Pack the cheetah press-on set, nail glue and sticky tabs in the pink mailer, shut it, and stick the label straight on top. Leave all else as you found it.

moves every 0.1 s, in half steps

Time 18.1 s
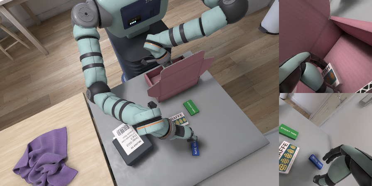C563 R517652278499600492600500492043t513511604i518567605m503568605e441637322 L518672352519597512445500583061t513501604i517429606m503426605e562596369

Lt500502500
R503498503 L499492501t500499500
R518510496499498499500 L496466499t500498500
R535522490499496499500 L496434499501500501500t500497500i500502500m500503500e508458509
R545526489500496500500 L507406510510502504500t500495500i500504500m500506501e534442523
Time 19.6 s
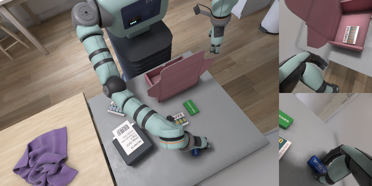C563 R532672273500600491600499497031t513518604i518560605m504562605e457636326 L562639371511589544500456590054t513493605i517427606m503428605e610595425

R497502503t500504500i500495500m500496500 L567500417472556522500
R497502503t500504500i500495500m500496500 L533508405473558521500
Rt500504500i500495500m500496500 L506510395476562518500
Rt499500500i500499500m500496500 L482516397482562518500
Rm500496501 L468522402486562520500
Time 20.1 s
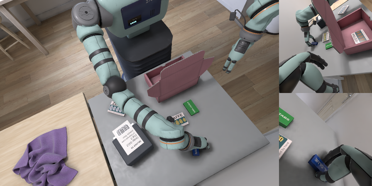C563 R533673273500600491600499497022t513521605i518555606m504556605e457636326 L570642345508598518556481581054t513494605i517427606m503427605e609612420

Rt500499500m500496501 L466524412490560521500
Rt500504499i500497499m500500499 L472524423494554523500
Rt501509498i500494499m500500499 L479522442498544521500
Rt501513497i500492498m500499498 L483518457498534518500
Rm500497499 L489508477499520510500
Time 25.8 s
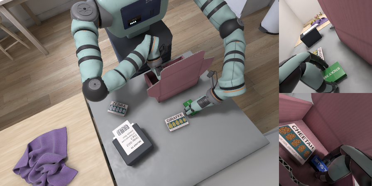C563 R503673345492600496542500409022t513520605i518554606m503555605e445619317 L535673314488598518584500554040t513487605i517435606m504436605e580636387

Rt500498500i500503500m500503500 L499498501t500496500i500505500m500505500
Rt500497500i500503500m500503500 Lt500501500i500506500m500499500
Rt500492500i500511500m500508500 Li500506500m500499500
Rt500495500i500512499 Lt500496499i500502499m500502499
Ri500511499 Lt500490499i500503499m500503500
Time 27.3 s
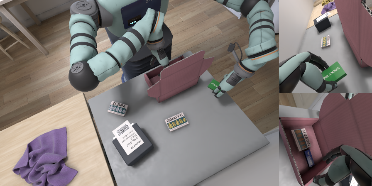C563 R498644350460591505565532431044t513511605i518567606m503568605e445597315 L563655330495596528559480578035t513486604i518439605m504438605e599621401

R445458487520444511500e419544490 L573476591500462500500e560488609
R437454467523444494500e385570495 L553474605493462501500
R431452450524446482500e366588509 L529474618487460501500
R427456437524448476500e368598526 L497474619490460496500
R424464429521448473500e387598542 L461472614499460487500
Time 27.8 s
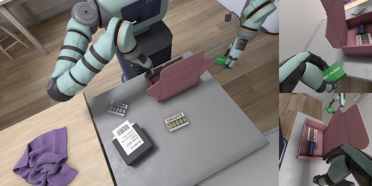C563 R481633338469595505593532481044t513511605i518567606m503568605e415615316 L571649359489598517526486596035t513486604i518439605m504438605e612612437

R424480420516448473500e413594549 L427474594511460480500
R425500416509444475500 L399480569524460479500
R441520418502442476500e463570539 L387486533527460482500
R465534416497442477500e487552527 L383492498520460489500
R493536425496444482500e511528509 L386500475506458497500
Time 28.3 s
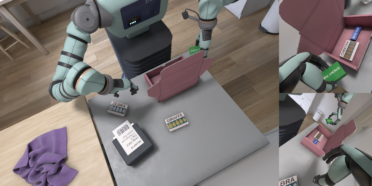C563 R468636315491600500593508535044t513511605i518567606m503568605e400636327 L543646369494595531485469594035t513486604i518439605m504438605e609601419

R520532438496448484500e533510490 L394508461487458504500
R537524455500454489500e548500478 L405514456472460508500
R541516468504460493500e551488475 L420516453463464511500
R534508480503474497500e537484480 L435514457460470511500
R516502493499490499500 L449512463463478508500
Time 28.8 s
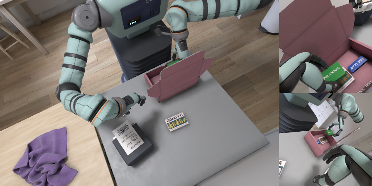C563 R476641305500600501576500565044t513511605i518567606m503568605e409634323 L521650356483599500456493590035t513486604i518439605m504438605e593601389

R504498501 L466508477472486506500
L486502491
R500496503500500500500 L497498500
hold
hold
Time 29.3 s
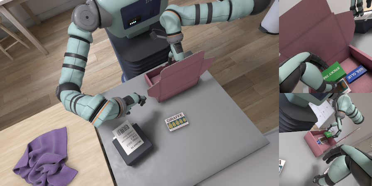C563 R476641305500600501576500565044t513511605i518567606m503568605e410634323 L518651353482598490452500588035t513486604i518439605m504438605e588603384

hold
hold
L501498504
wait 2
L500496503
hold
L500500503
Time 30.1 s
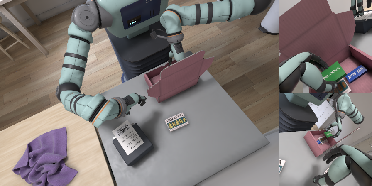C563 R476641305500600501576500565044t513511605i518567606m503568605e410634323 L518651353481598490452500588035t513486604i518439605m504438605e588603385

L503518503
L504538504
L506550506499500499500
L507550504
L504544504
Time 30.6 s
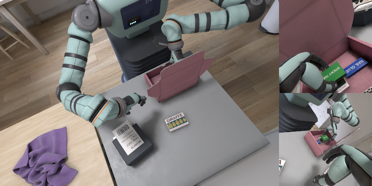C563 R476641305500600501576500565044t513511605i518567606m503568605e410634323 L519663353482598490452501588035t513486604i518439605m504438605e589613386

L501536504e503544514
L501524504
L500514503t500492499i500505499m500503499
L500506503t500497500i500502500m500501500
L500502503t500501500i500499500m500499500
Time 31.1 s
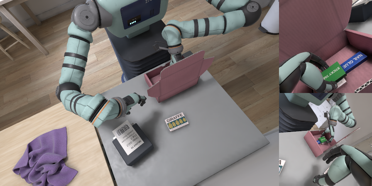C563 R476641305500600501576500565044t513511605i518567606m503568605e410634323 L519668354482598490452501588037t513487605i518438605m504437605e589620388

Lt500501500i500499500m500499500
Lt500502500i500498500m500498500
Lt500502500i500497500m500497500
Lt500505500i500493500m500494500
Lt500506500i500491500m500493500
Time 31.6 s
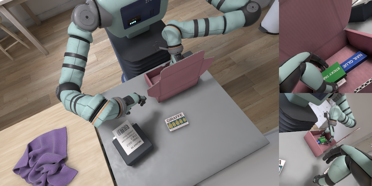C563 R476641305500600501576500565044t513511605i518567606m503568605e410634323 L519669354482598490452501588046t513491605i518432606m504432605e589620388

Lt500504500m500494500
hold
R501492504e497488497 L500492503i500499500
R501480504e483456497 L500480503e501494510
R499464504e475426503 L500466503e500484520
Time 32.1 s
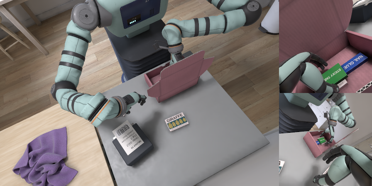C563 R476639305500600501576500565044t513511605i518567606m503568605e408630323 L519666353482598490452500588054t513494605i518427605m503427605e589619389

R499450504497500500500e477410506 L499452504497500500500e497470525
R499442504e484408507 L499444504e497464525
R500448503e493422507 L500448503e497466525
R501458501e497438508 L501458501e497470525
R501462501e500446508 L501462501e497472523
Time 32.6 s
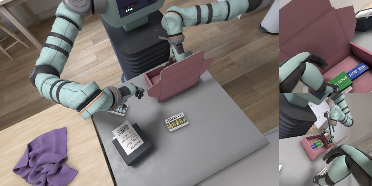C563 R476624305500600500576500565044t513511605i518567606m503568605e403604325 L519652354482598489452501588054t513494605i518427605m503427605e589608396

R501462501e501450507 L501462501e496472521
R501462501e503452508 L500462503e496474521
R500460503e503450508 L500462503500500500500e496474521
R500462503e504450507 L500462503e496476521
R501464501e504450507 L500464503e494482523
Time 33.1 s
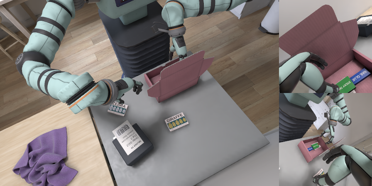C563 R476615305500600500576500565044t513511605i518567606m503568605e403593327 L519643354482598489452501588054t513494605i518427605m503427605e588602401

R501472501e504456507 L500470503e493490524
R501484501501500501500e506470506 L501484501501500501500e491504523
R500496500e504488501 Le494512514
hold
hold
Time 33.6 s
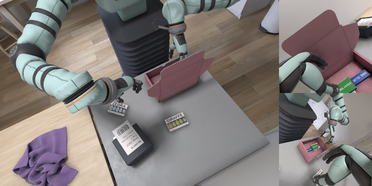C563 R476613305499600501576500565044t513511605i518567606m503568605e403586328 L519640354482598490452500588054t513494605i518427605m503427605e586602405

hold
L499496504
L499496504 B495500500
B482500500
R499494507499500499500 B467500501
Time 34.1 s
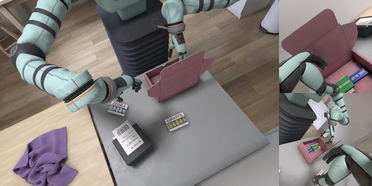C563 R475614308499600501576500565044t513511605i518567606m503568605e402586331 L518641357481598490452500588054t513494605i518427605m503427605e585602408

R494488517 B455500501
B451500500
B453499500
B463499501
B478500501
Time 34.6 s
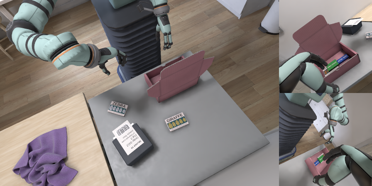C563 R463612332500600500576500566044t513511605i518567606m503568605e392586352 L506640381482598489452501588054t513494605i518427605m503427605e574602430

hold
hold
hold
hold
hold
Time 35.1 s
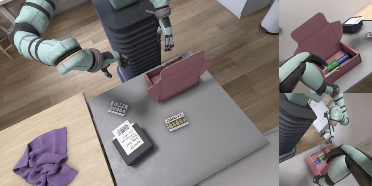C563 R465613330500600501576500565044t513511605i518567606m503568605e391586353 L507641379482598490452500588054t513494605i518427605m503427605e574602431

hold
hold
hold
hold
hold
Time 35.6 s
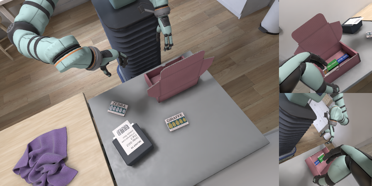C563 R464613330500600500576500565044t513511605i518567606m503568605e391586354 L507641379482598490452500588054t513494605i518427605m503427605e574602431

R523504497494488494500 L510492496501516496500t499495500i500504500m500505500
R550512490487474487500 L520488489501534493500
R574520483482464482500 L530484479501548490500i500504500
R586524476480458477500 L537482475504558487500t500496500m500501500
R588518475482458476500 L540480472503562486500t500499500m500501500
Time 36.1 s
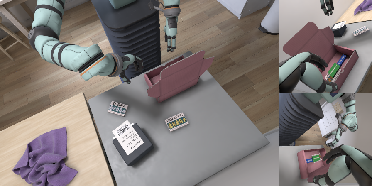C563 R482619325517598491553499585044t513511605i518567606m503568605e406591351 L514638374489599499490500600044t512488605i518432606m504432605e580595436

R581510476485460476500 L537478472500564486500t500497500i500502500m500502500
R559518483489468480500 L535478473497564486500t500501500i500501500m500501500
R538528490492478486500 L535478473494564486500
R518518496494490491500 L535480473493564487500m500499500
L537482475493566487500
